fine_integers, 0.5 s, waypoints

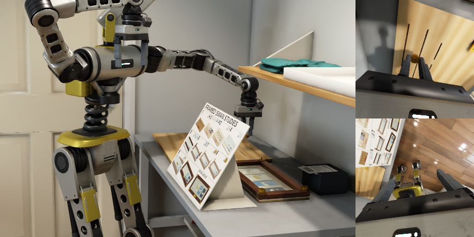R 304 -157 435, 0 0 -100, 0 -100 0, 110. L 369 498 100, 0 0 -100, -63 -78 0, 21. Base. Camera 1465 -1404 600, -60 77 -20, 79 62 3
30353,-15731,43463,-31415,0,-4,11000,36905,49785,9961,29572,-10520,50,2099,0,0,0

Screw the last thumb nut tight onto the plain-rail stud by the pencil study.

30343,-15735,43464,-31411,1,-1,11000,46397,40846,7956,31131,-4291,52,1203,-5,0,-1
